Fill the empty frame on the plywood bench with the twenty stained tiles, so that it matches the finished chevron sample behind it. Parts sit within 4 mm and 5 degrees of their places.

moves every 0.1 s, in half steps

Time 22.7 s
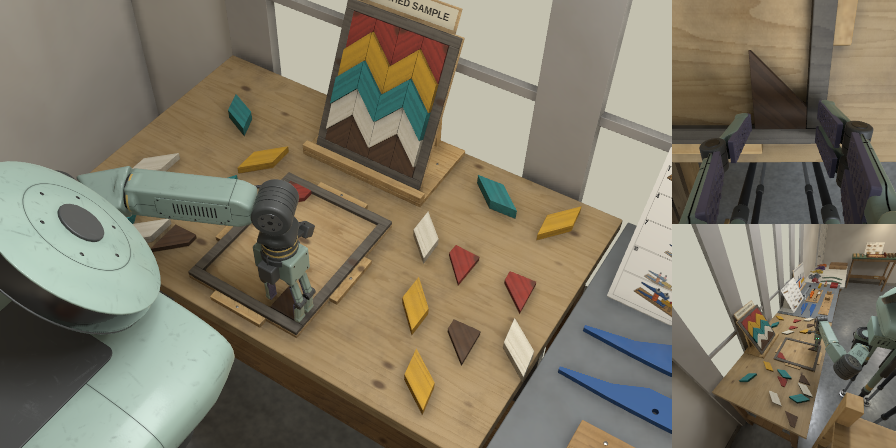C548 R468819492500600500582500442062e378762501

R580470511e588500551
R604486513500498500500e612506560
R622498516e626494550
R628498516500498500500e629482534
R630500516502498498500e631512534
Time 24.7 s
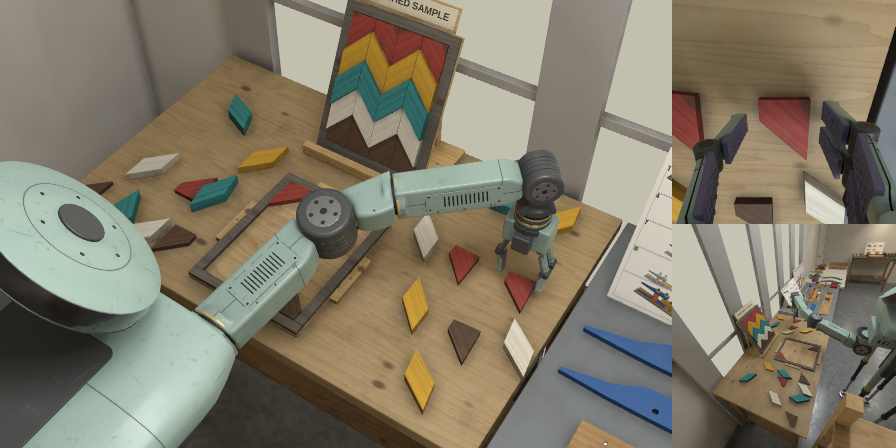C548 R577821506500600500585500448069e488772494

hold
hold
hold
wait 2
R500500502
hold
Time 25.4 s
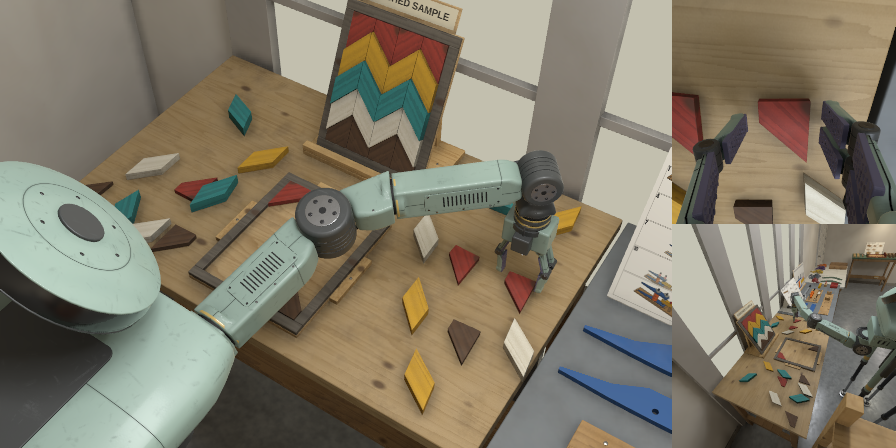C548 R577821506500600500585500448069e488772495

hold
hold
R500508498500498500500
R500516498
R500522498
R500520500
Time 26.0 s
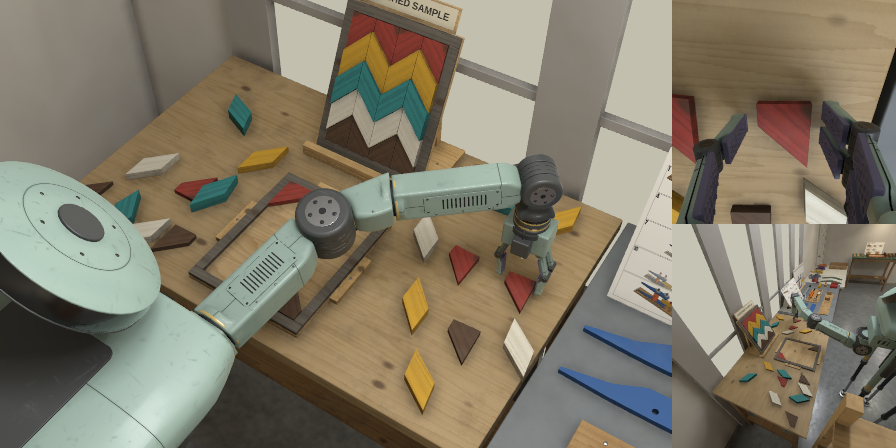C548 R577824506500600500586500449069e487773495

R500516500
hold
R500504500
R500502500500500500482
hold
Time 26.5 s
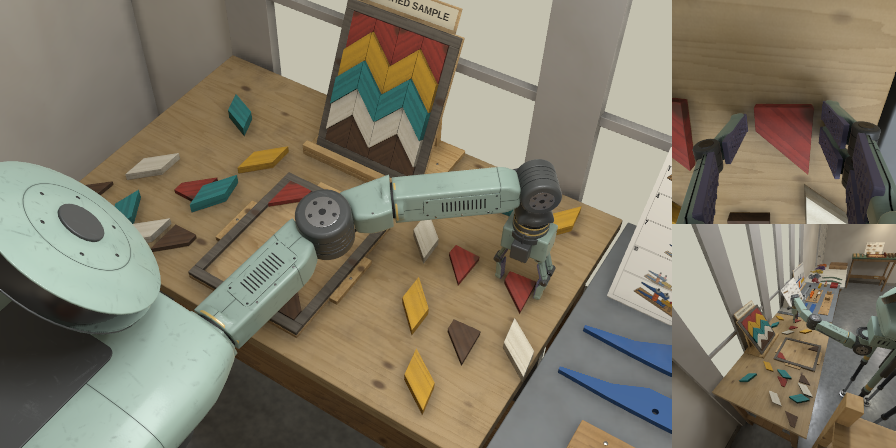C548 R577826506500600500586500449068e487774496

hold
hold
hold
R500500500500500500494
hold
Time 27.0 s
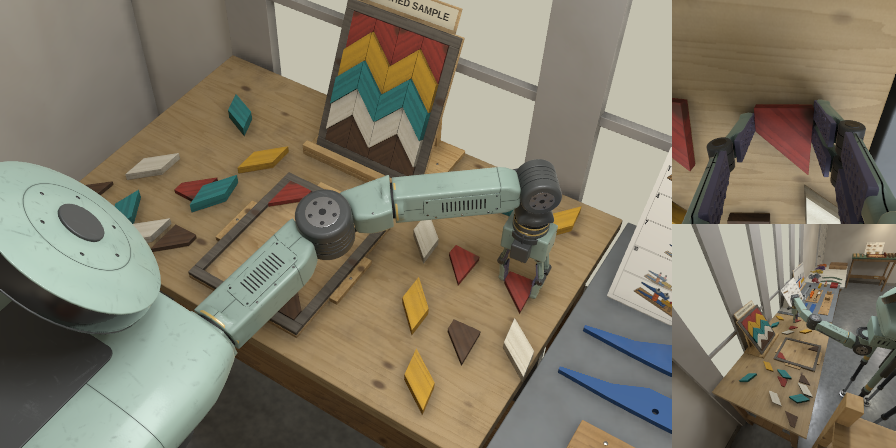C548 R577826506500600500586500449054e487774496

hold
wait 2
R494486504
R484468507
R461448521500502500500
R435438534
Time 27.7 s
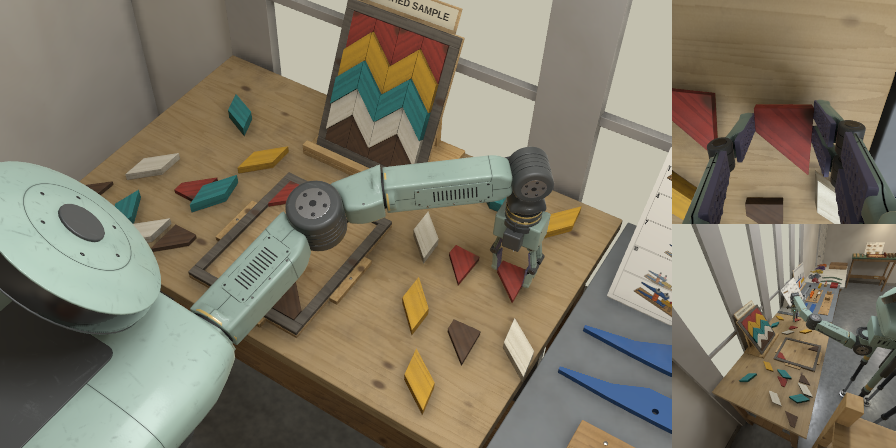C548 R571819509500600501585500448054e484771498

R408448549498502500500
R386464560498504502500
R374482566498504502500
R372494566
R372500566498504502500
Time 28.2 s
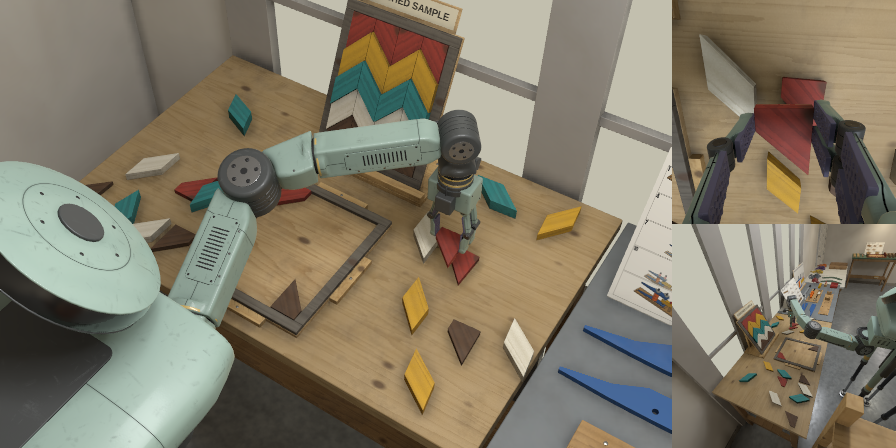C548 R541812525501600500584500446054e455765512

R372502568
R372506568500504502500
R372514568
R386524560500504502500
R402532551
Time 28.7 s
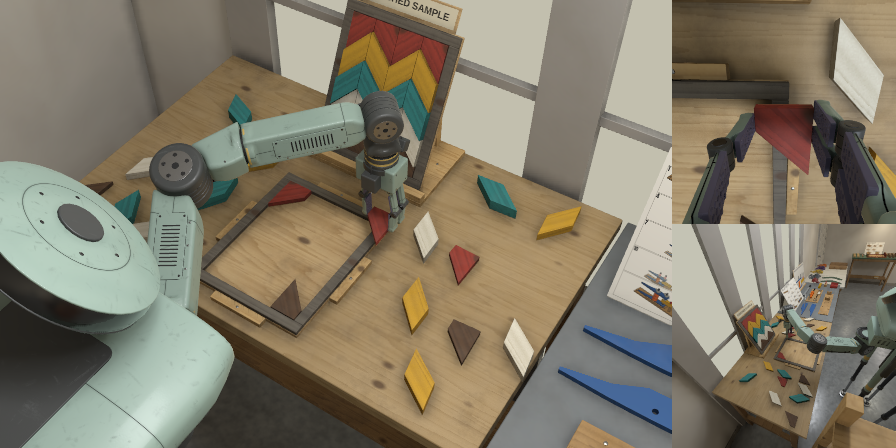C548 R510816541500600501582500443054e425765518

R435532534
R461526521
R484516509500502500500
hold
R500500500500500500500
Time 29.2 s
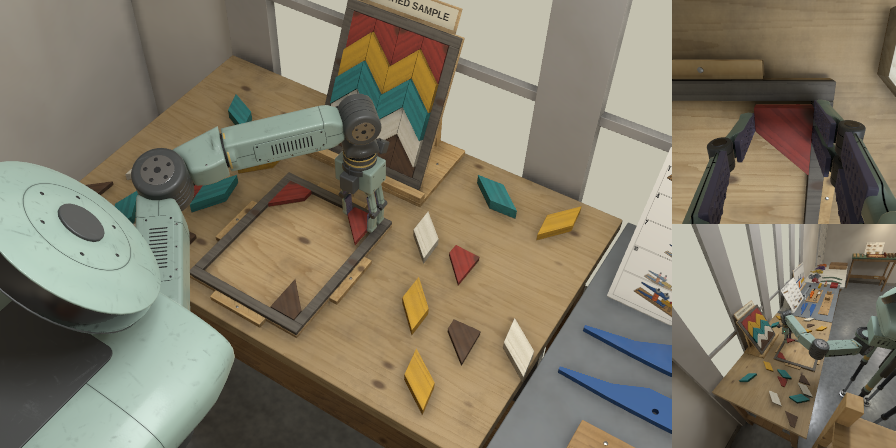C548 R503820545500600500582500442054e417768518

hold
hold
R500502498
R500506498
R500510500
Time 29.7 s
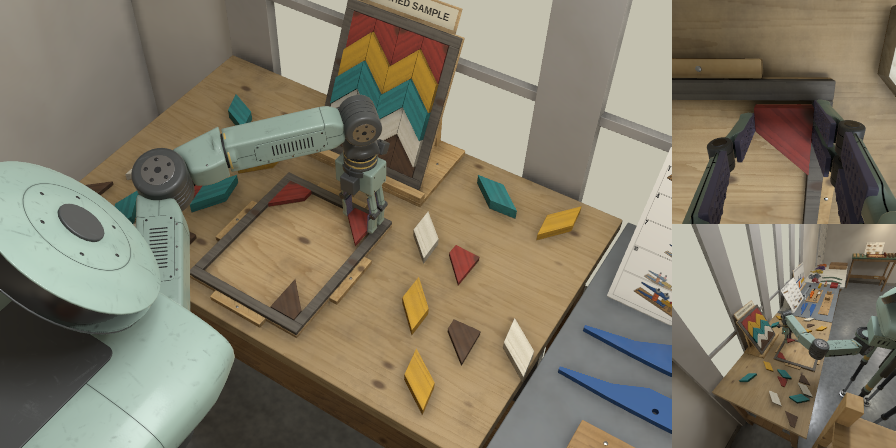C548 R503821545500600500582500443054e417768518

R500512500
R500512500
R502510500
R504504500
R504500500
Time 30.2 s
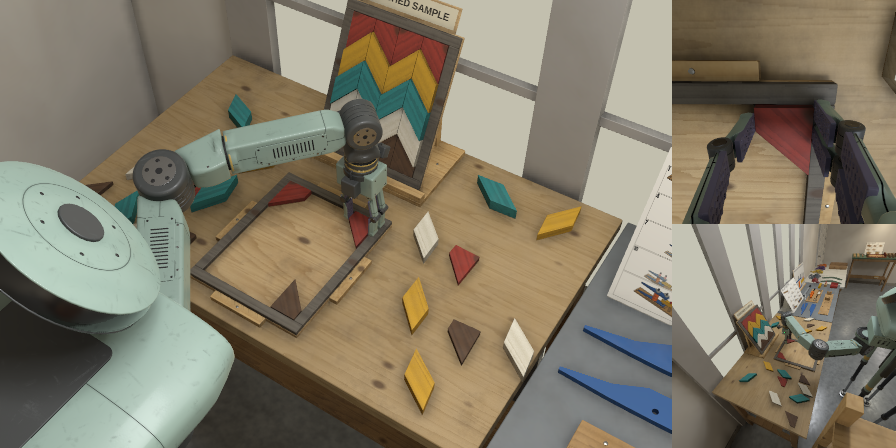C548 R503823545500600500582500442054e417769518

hold
hold
R502500500500500500510
R500500500500500500508
hold
hold
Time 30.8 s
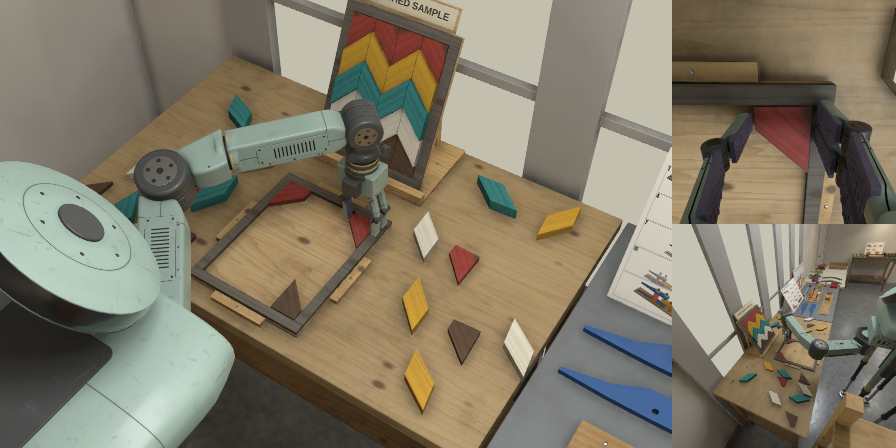C548 R503823545500600500582500443062e417769518

hold
hold
R502488500
R508476498
R522464491
R541464481500502500507
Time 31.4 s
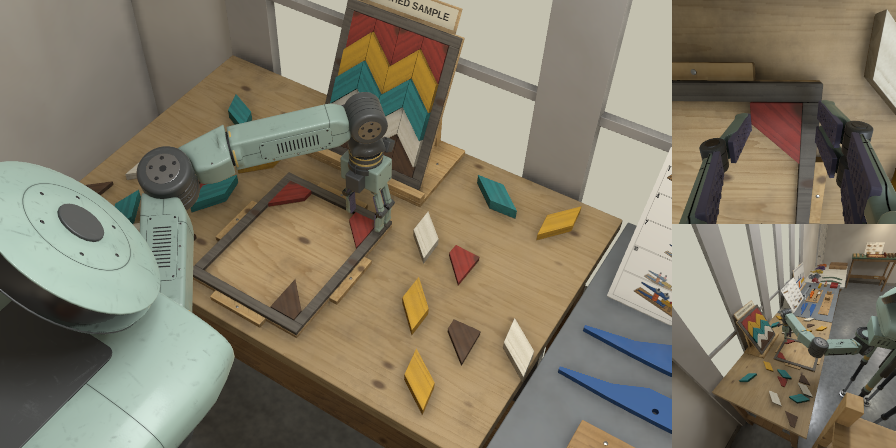C548 R505819544500600500582500443062e419767518

R567476470
R587490461500502500500
R602500453500502500500
R606500451
R610502450500502498500
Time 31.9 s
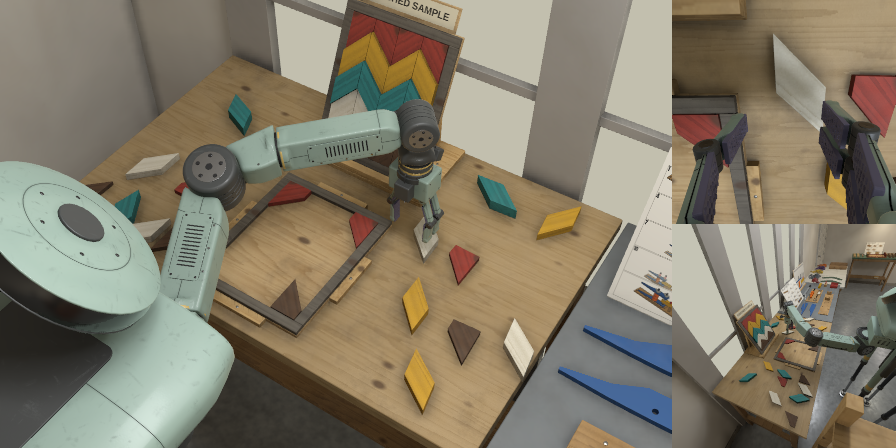C548 R530816533499600500581500441069e440766517

R608506451500504498500
R595516457
R581522465
R557524476
R535520485
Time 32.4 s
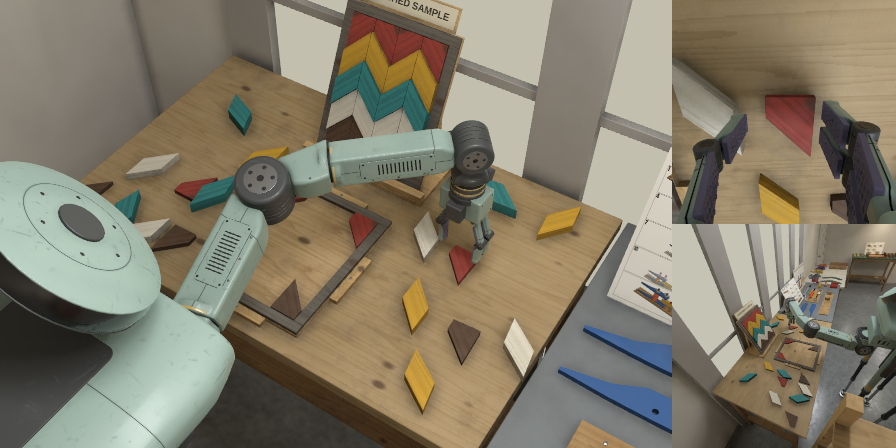C548 R551820523500600500580500440069e461768511

R512514494
R504506498500502500500
hold
hold
R498508500
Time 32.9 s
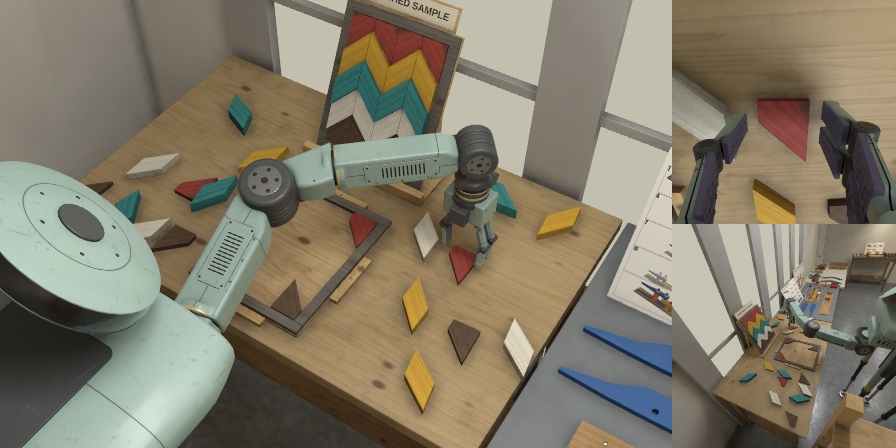C548 R552821523500600500579500439069e463769511

R498516500
R500522500
R500520500
R500516500
R500510500
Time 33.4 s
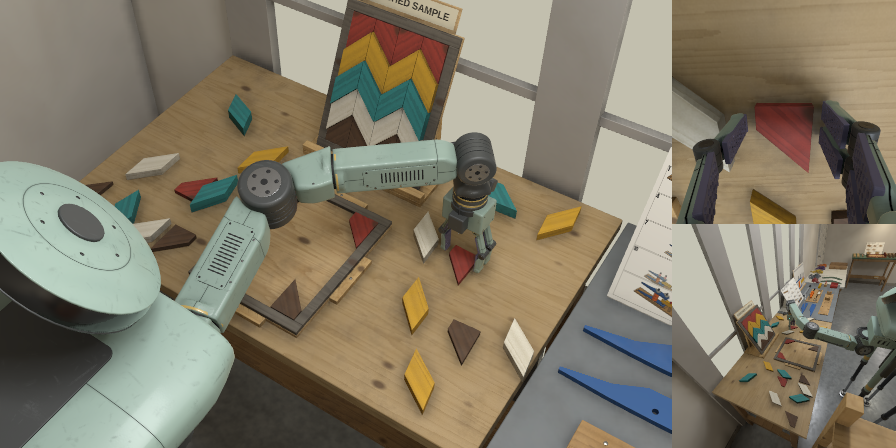C548 R552826523500600500579500439069e462771512

hold
hold
R500500500500500500482
hold
hold
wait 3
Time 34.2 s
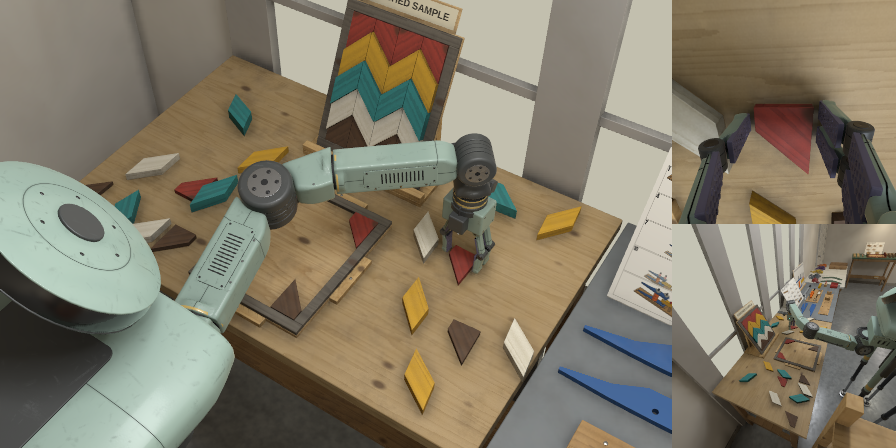C548 R552826523500600500579500439060e462772512

hold
hold
R500500500500500500495
hold
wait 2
R494486504
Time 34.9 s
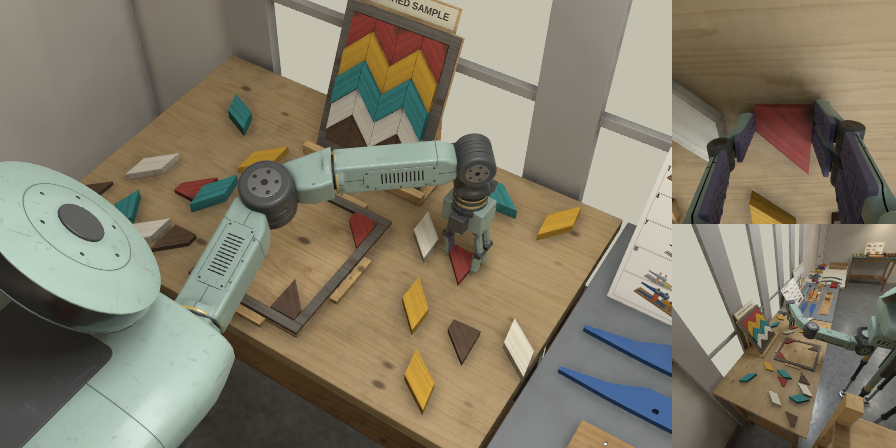C548 R552826523500600500579500439054e462772512

R486468508
R463448519
R439438532500498500500
R408446549
R388462558500498500500
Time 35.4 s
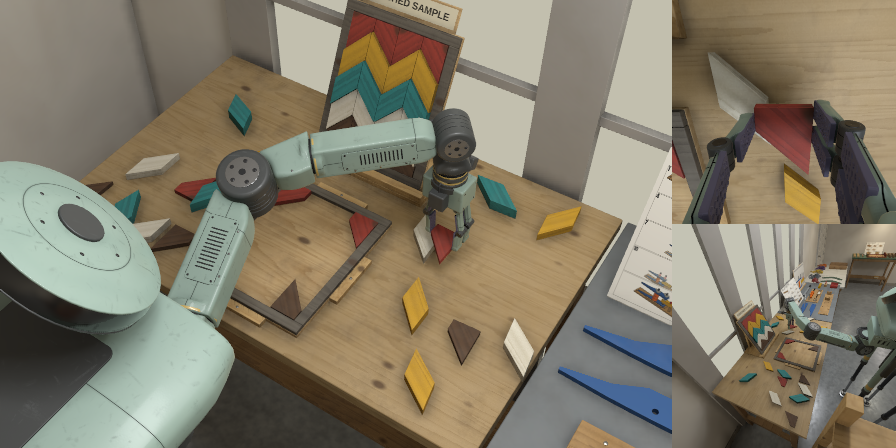C548 R543816528500600500580500440054e451765514

R378482564
R378494564498498502500
R374500566
R376502564500498500500
R376506566500498500500
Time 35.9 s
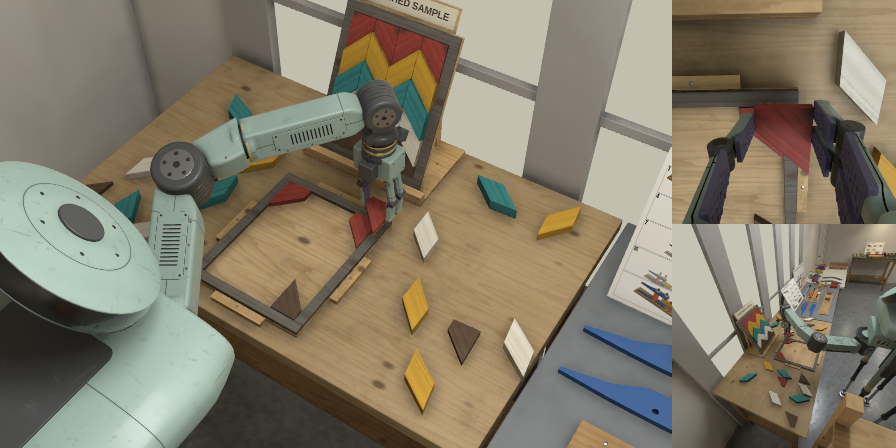C548 R509812546501600500581500441054e423764517

R376512566
R390522558500498502500
R410530547500498502500
R437532532
R461526521
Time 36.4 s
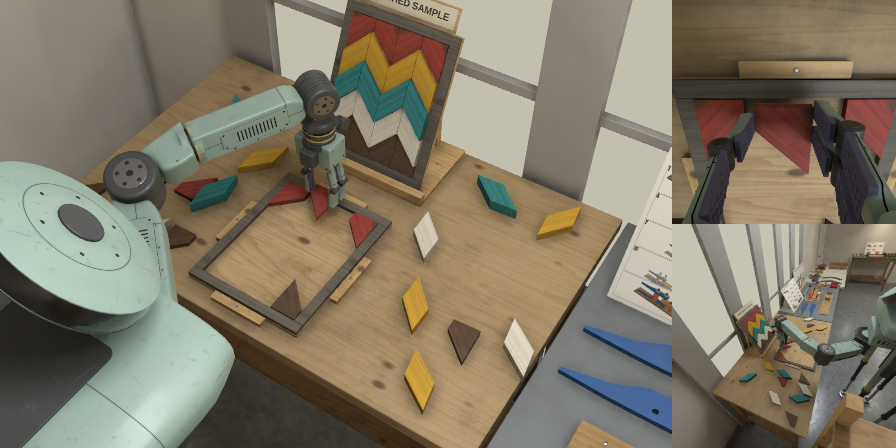C548 R483818559500600500582500442054e404768515

R484514507
hold
R500500500
hold
hold
R500502500
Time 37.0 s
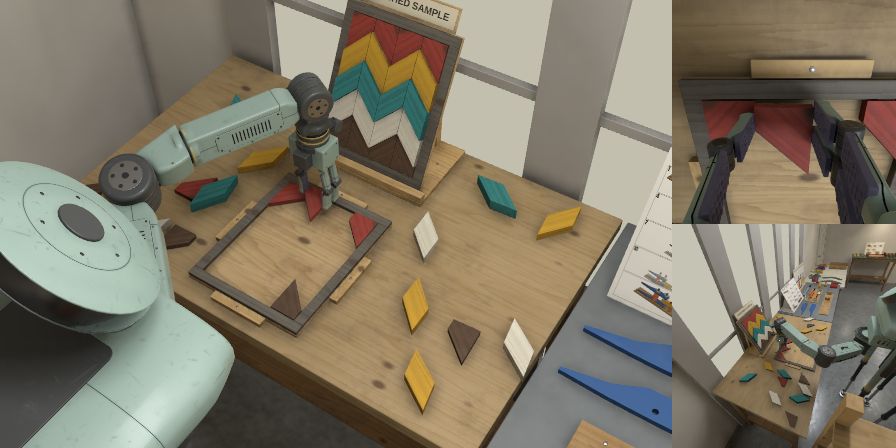C548 R481820560500600500582500442054e403769515

R500506498
R500510500
R500510500
R500512500
R500510500
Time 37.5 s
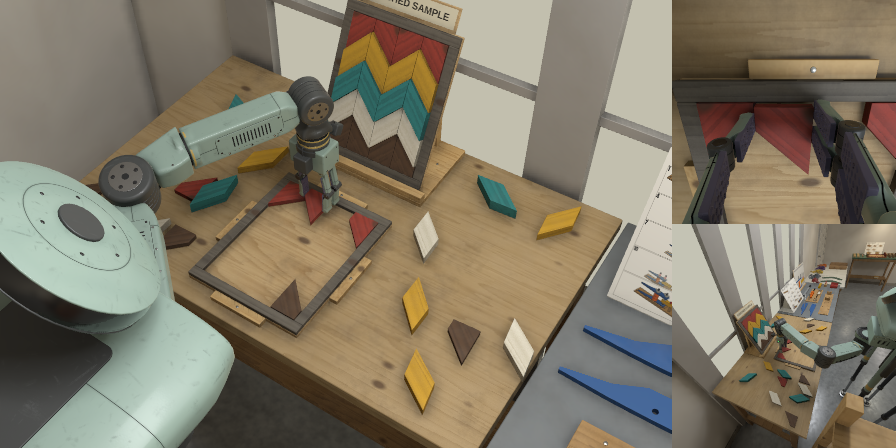C548 R481822560500600500582500442054e403770516

R500506504
R500502506
hold
hold
R500500502500500500510
R500500502500500500508
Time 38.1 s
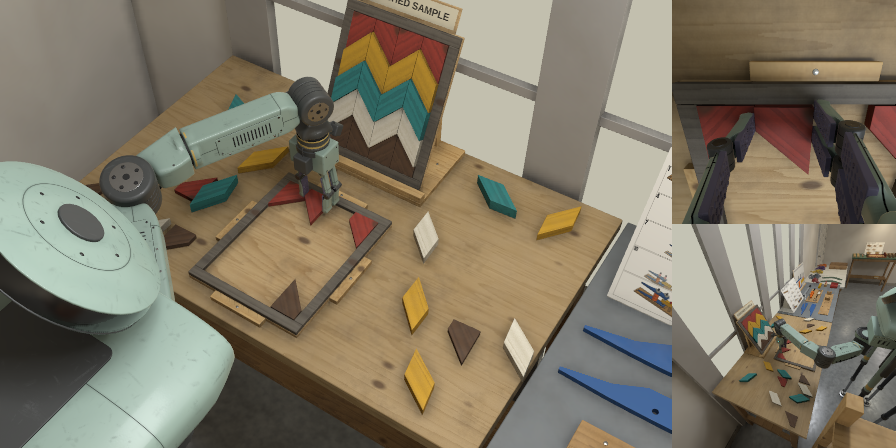C548 R480823561500600500582500442054e403770516

hold
hold
hold
hold
R496488502500502500494
R490476510500506500500
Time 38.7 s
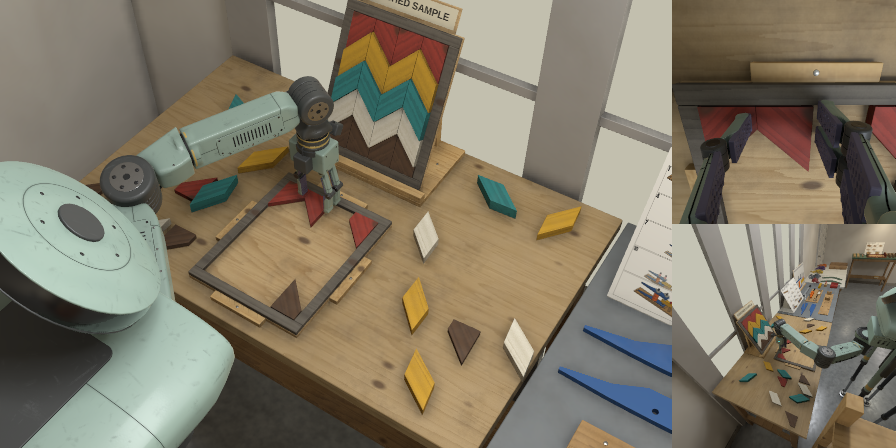C548 R480822561500600500581500442059e403770516

R475466527500518498500
R459466545500530500500
R436476566500542500500
R423492580502552500500
R417504589502556500500
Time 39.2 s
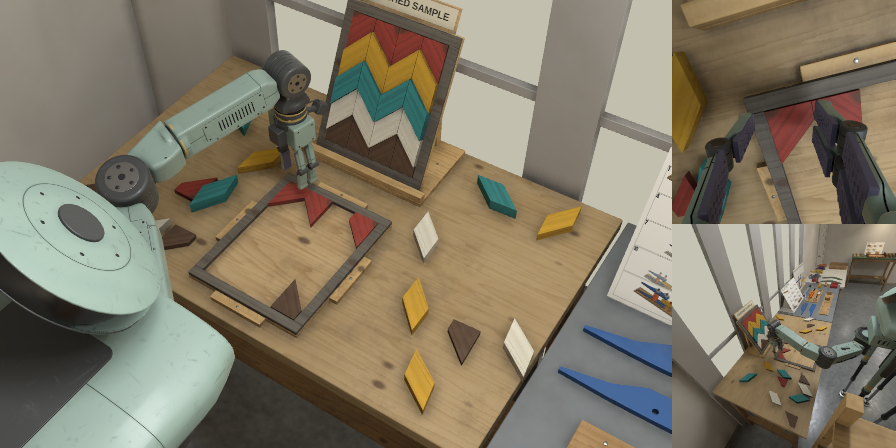C548 R470815572500600499565499424056e401769515

R415508589500558500500
R421514581500554500500
R434520570502546500500
R456522549504532502500
R477520529502518502500
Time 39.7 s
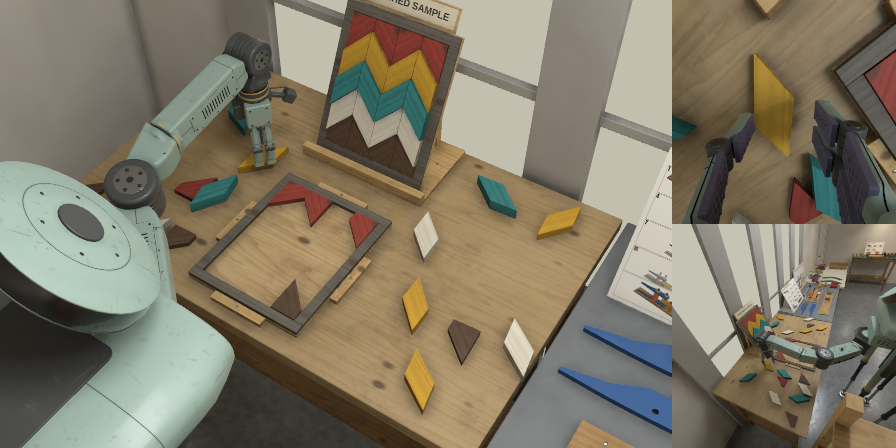C548 R450819593501600499523499403056e404774517

R490514514502508502500
hold
hold
hold
R502506500
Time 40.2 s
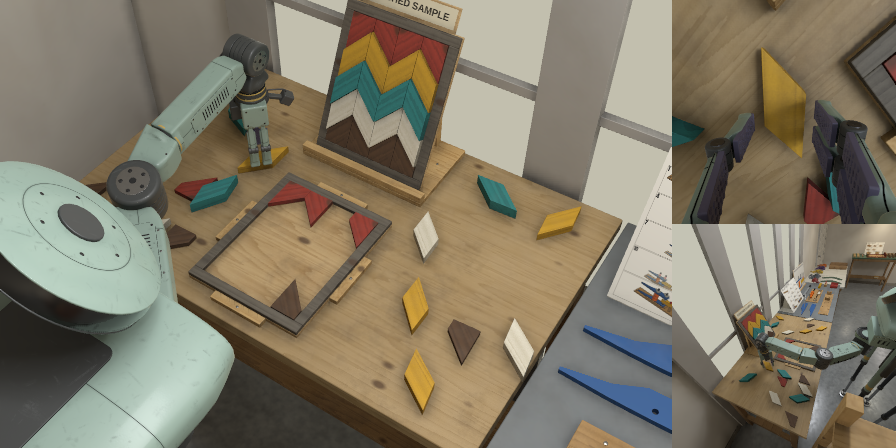C548 R449821595500600500520500402056e405775517

R500514500
R500518500
R500516500
R500510500
R500506500
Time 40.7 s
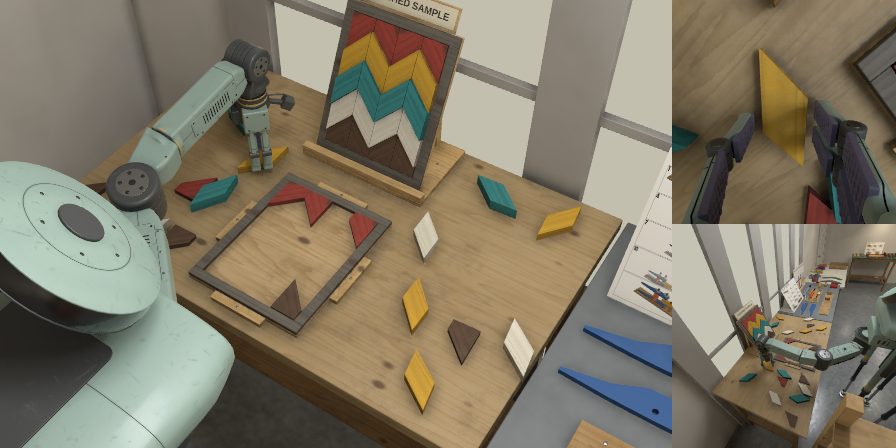C548 R449824595500600500520500402056e404776517

hold
R500502500500500500482
hold
hold
hold
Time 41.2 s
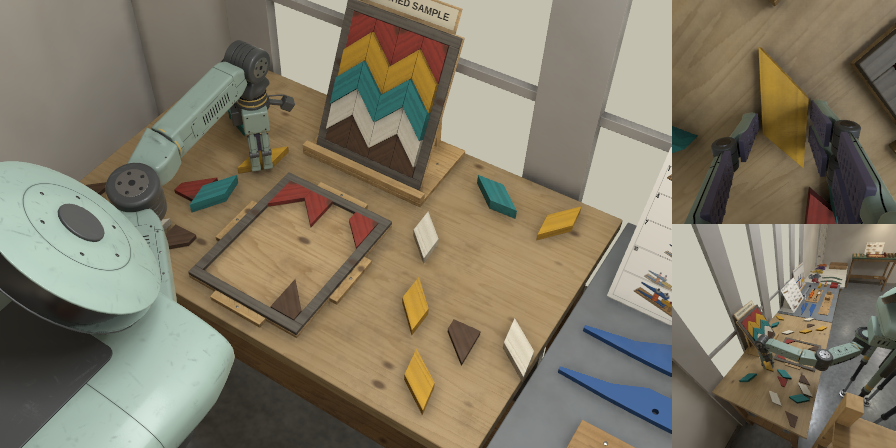C548 R449825595500600500520500402045e404776518

hold
hold
hold
R500500500500500500495
hold
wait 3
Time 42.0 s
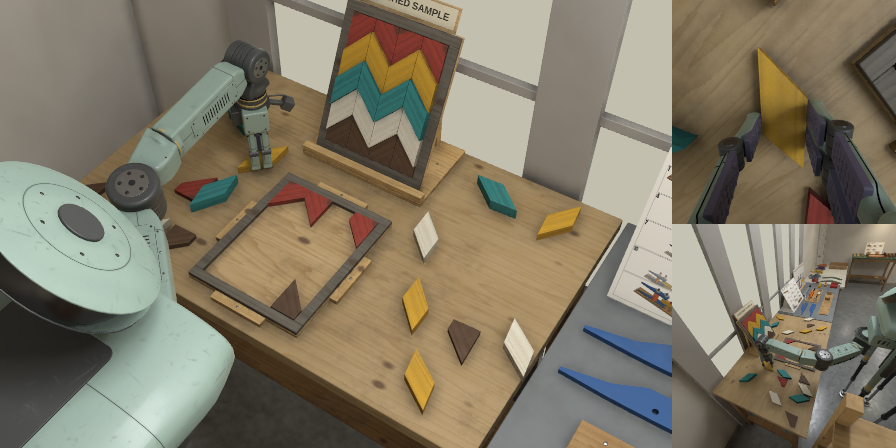C548 R449825595500600500520500402041e404776518

R502486494
R504470486
R507450466500502498500
R512444446
R517454420
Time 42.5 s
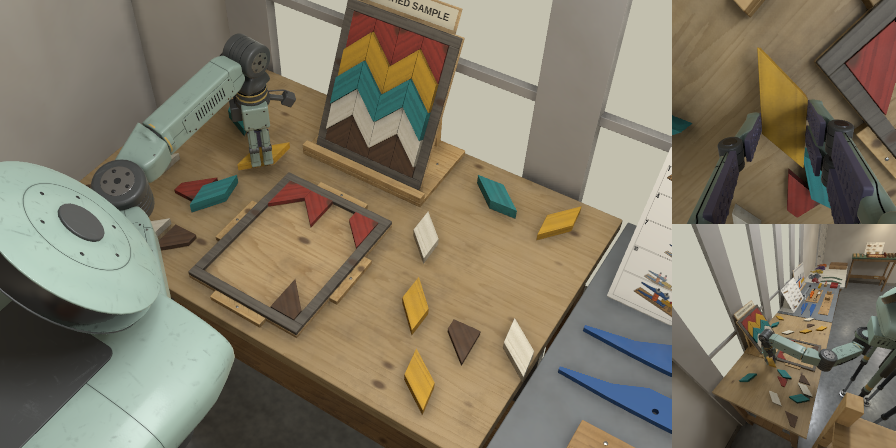C548 R451815586500600501519501402041e399772515

R521472403498502500500
R523490393
R526502391
R523516399
R519524415498502500500
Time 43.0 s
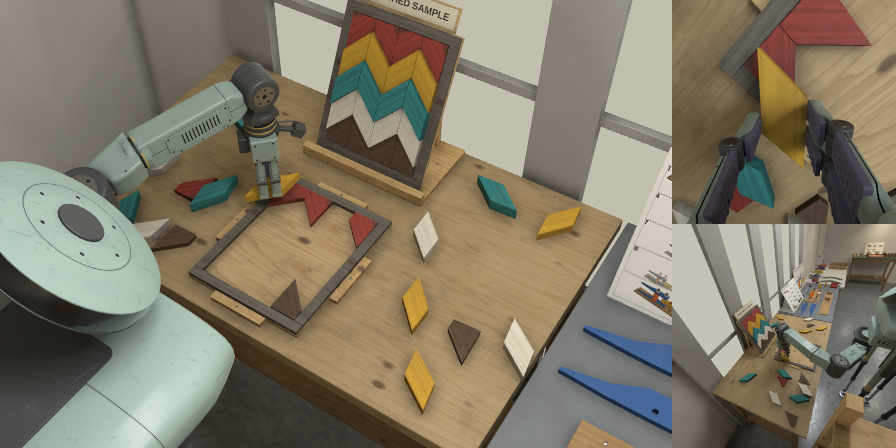C548 R456814560500600501518501402041e385769508

R514526440
R509522464
R505514484
R500506494498500500500
R500500500
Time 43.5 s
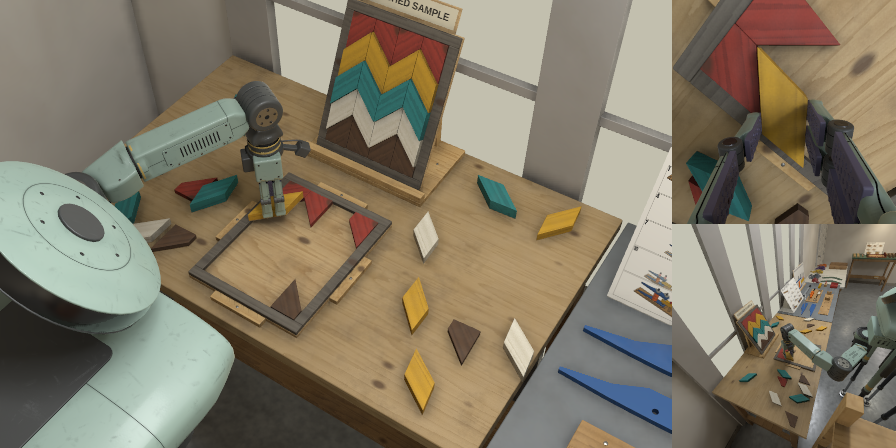C548 R458818554500600500517500401041e382770507

hold
hold
R500502500
R500506500
R500510500
R500510500
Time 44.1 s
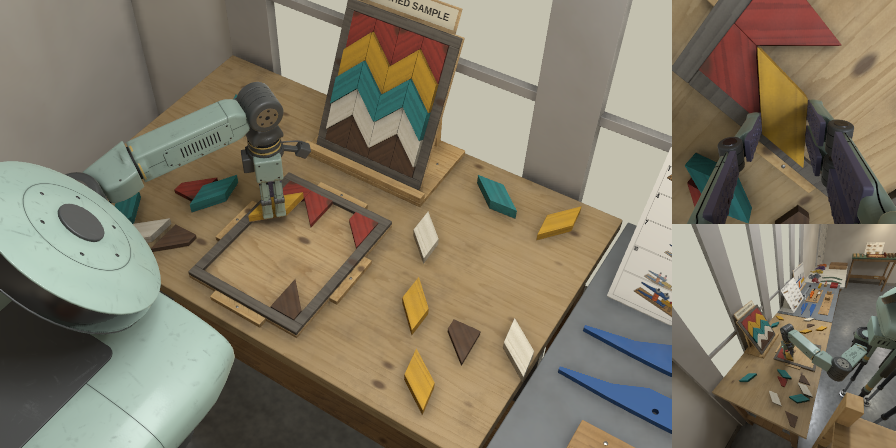C548 R458819554500600500517500401041e382771507

R500510500
R500512502
R498514502
R500510502
R500506504
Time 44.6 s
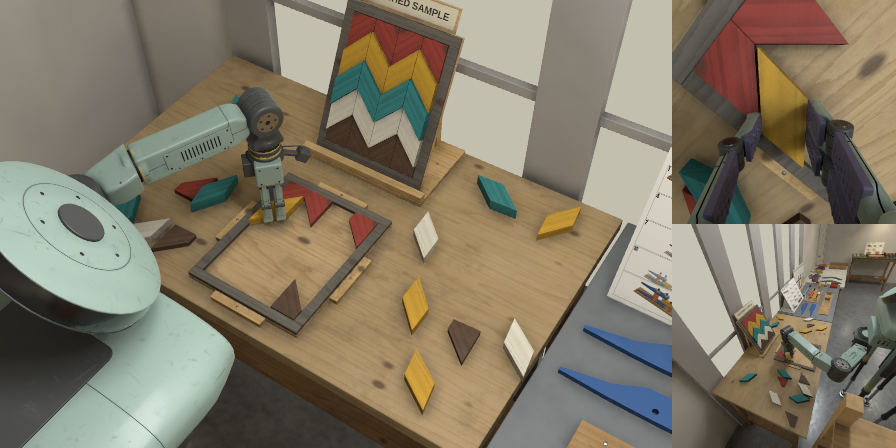C548 R458822554500600500517500401041e381772507

R502502506
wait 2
R500500502
hold
R500500502500500500510
R500500500500500500508
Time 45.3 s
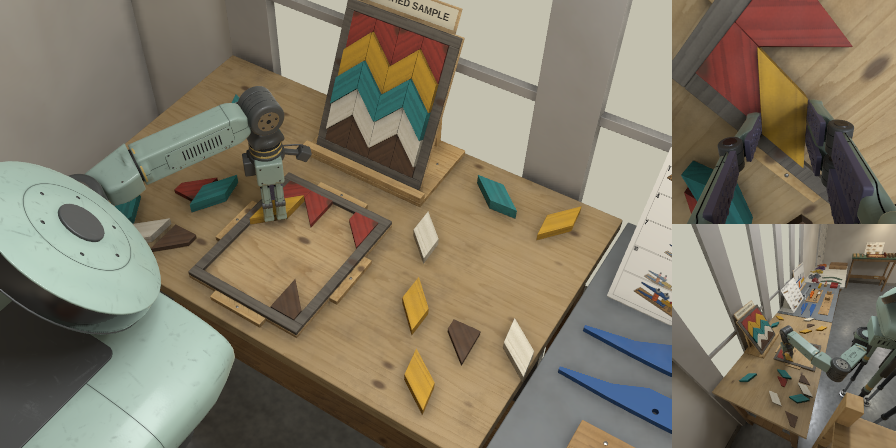C548 R458822555500600500517500402042e382772508

hold
hold
R500500500
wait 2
R498488500
R496474500
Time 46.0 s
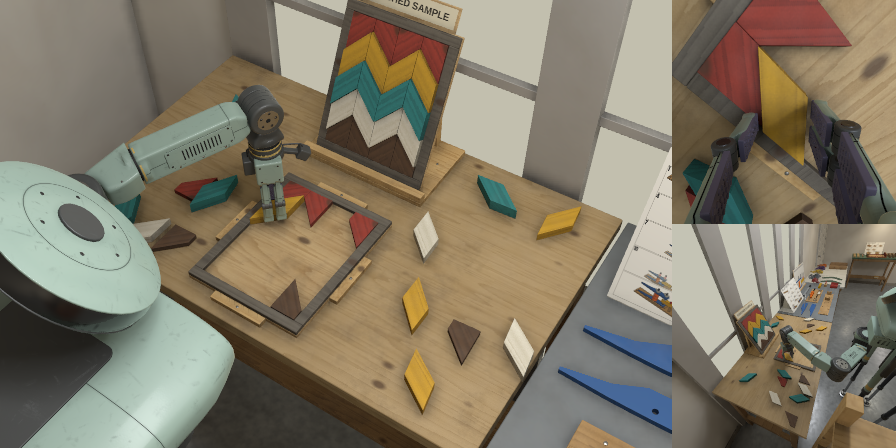C548 R458822555500600500517500401049e382772507

R482464503500496500500
R462462507500492500519
R428474512500484500500e461496473
R399488517500478500500e445506464
R375500522500474500500
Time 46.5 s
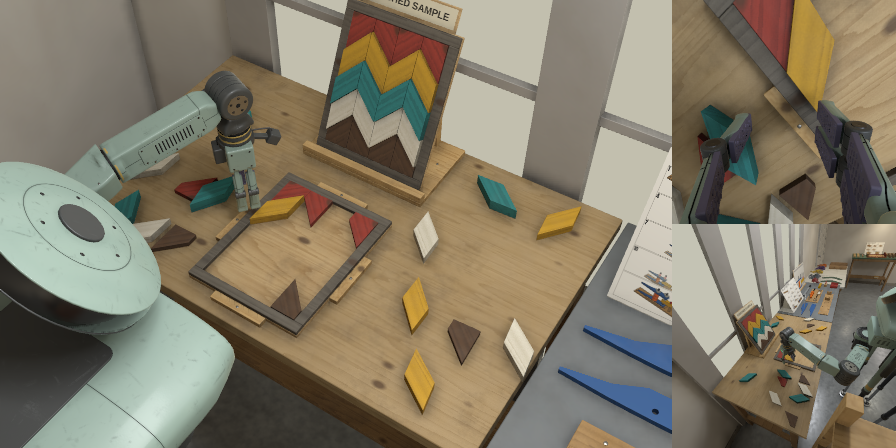C548 R441815558500600500530500404065e375770502

R365500524500472500500
R361500524500470500500
R359500523500470502500
R359500523500470502500
R361500524500470502500
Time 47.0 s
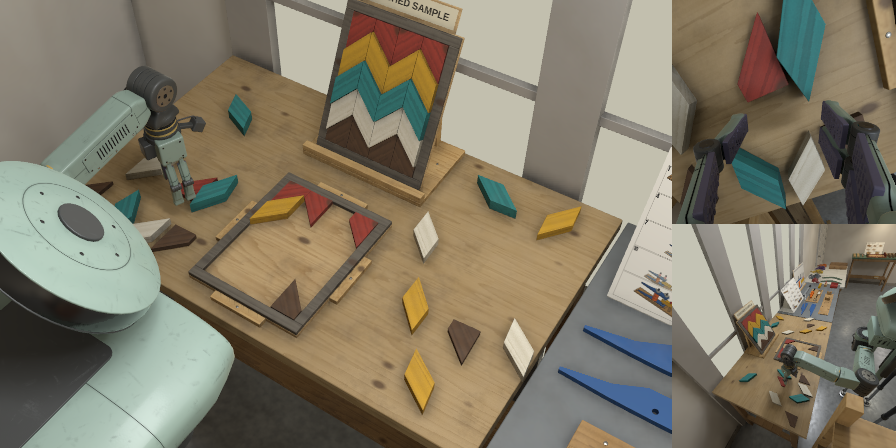C548 R405815564500600500554500416068e360771489

R359500525500470500500
R359502525500470500500
R359506523500470502500
R361510524500470502500
R375518522500474502500
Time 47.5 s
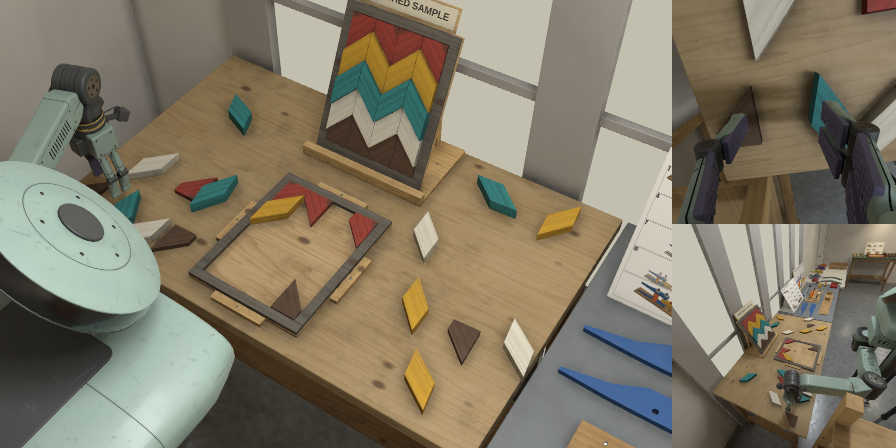C548 R369816570501600500574499433068e355773483

R393526519500478502500
R430526514502486502500
R458522509502492502500
R482514505502496502500
hold
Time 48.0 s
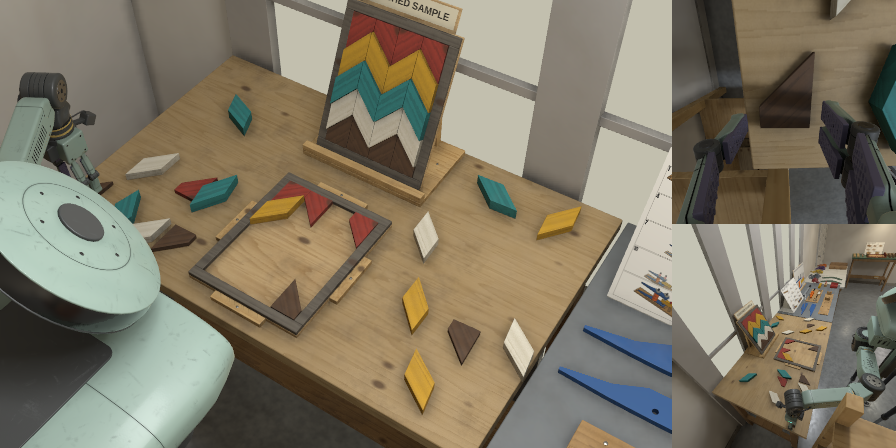C548 R355821573501600500580500440068e355776484

hold
R502500500
R502502500
R502510498
R500518498
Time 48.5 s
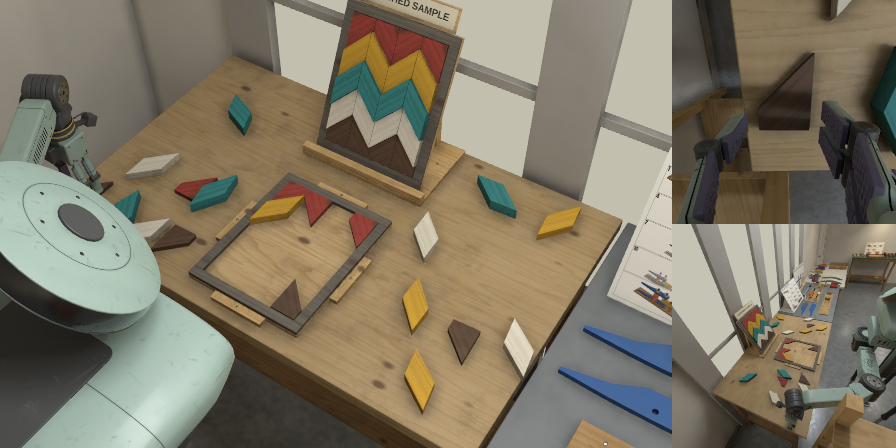C548 R356822573500600500580500440068e354776483

R500522498
R500520500
R500514500
R500508500
hold
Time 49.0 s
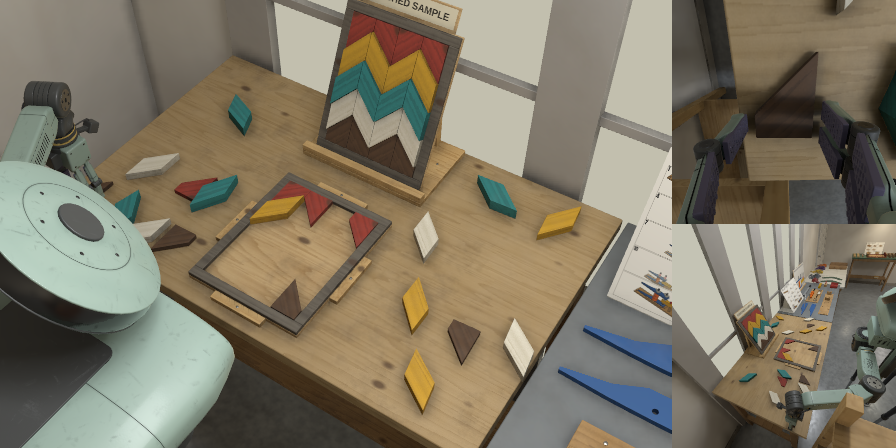C548 R356826573500600500580500440068e353778483

hold
R500500500500500500482
hold
hold
hold
hold
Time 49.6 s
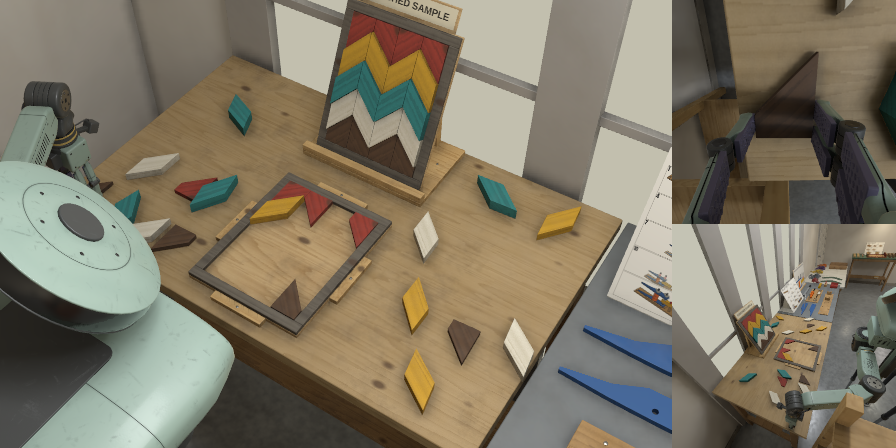C548 R356826573500600500580500440054e353778483

hold
hold
R500500500500500500495
hold
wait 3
R506486496
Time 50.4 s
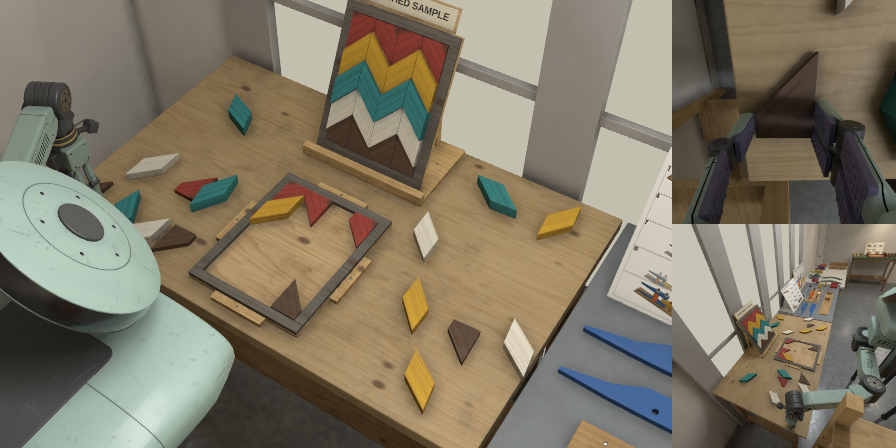C548 R356826572500600500580500440054e353778483

R514470490
R535448475
R557438460
R582446441498498500500
R600462429
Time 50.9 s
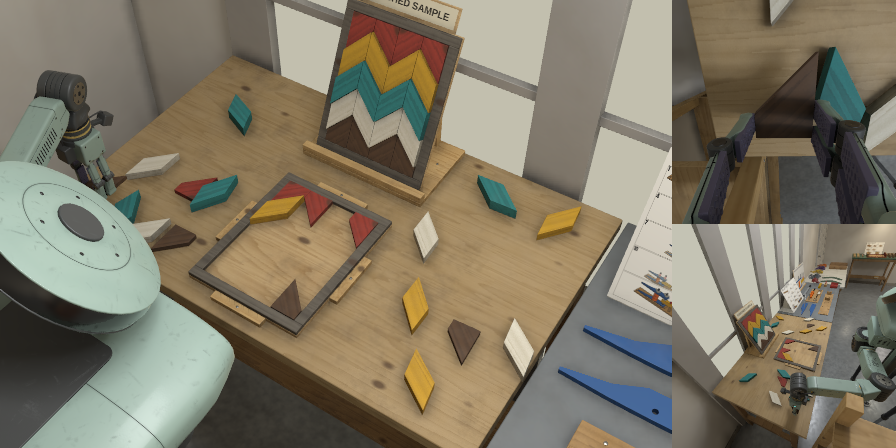C548 R369814563499600501581501441054e351772477

R613480420
R617492418
R617500416
R619502416
R615500418498498498500
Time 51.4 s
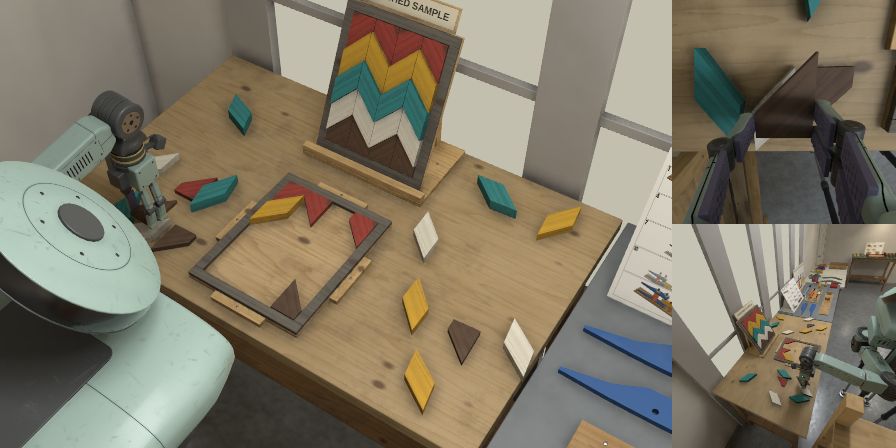C548 R399812542499600501581501441054e348768469

R617502418
R619506418
R615514420
R602524427
R586530439
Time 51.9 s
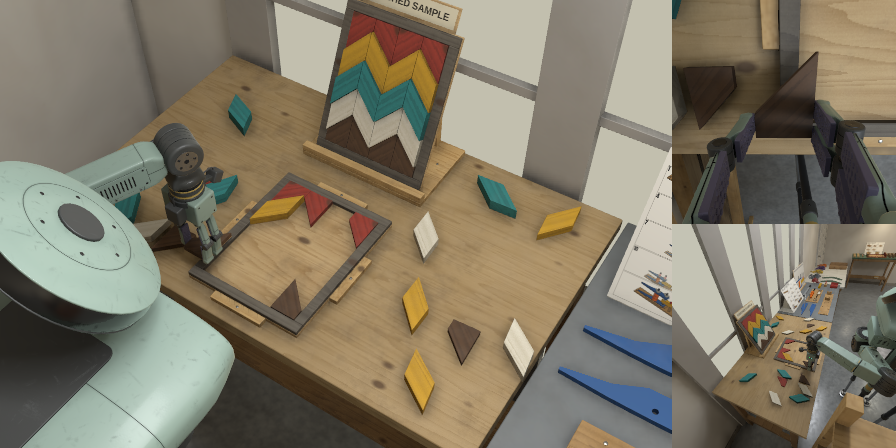C548 R427816522499600501581501442054e351763472

R561530458498498496500
R537526475
R516516489
hold
hold
hold
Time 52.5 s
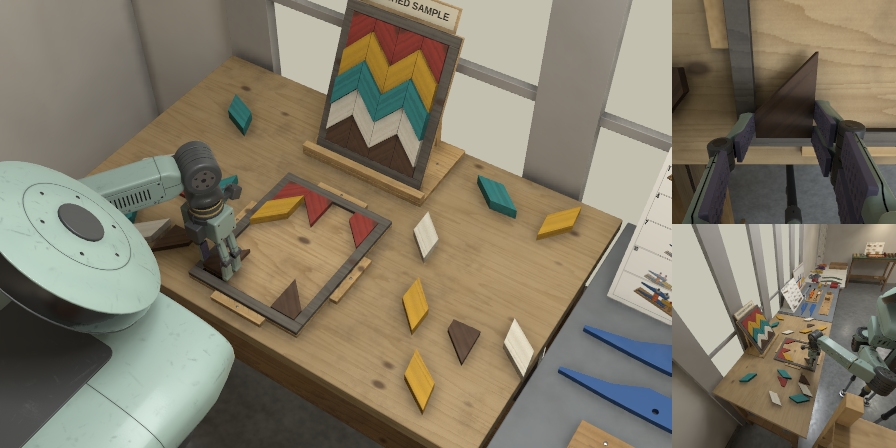C548 R434820517500600500582500442054e353763475

hold
R500504500e500508504
R500506500
R500508500
R500510500
R500512500
